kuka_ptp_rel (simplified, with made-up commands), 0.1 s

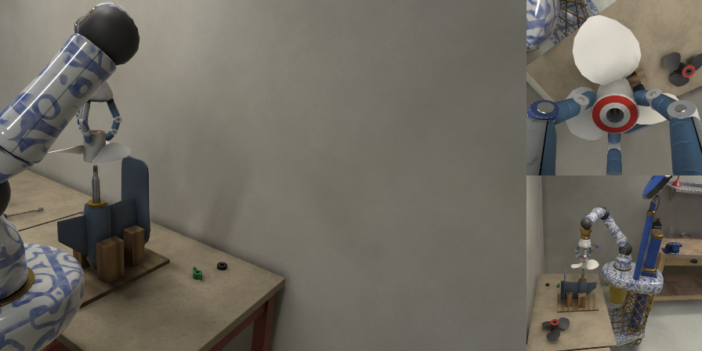R joints 15 40 94 97 -40 87 35, 344 295 407, 0 -1 -100, 67 74 0, 49, tips 0 -33 146, 30 17 147, -26 15 146. Torso joints 528. Base. Camera 35 -729 635, 63 72 -29, 77 -63 9

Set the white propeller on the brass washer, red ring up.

PTP_REL {A1 -0.12, A2 0.06, A3 -0.29, A4 0.35, A5 -0.07, A6 -0.37, A7 0.41}
GRIP(34.6)
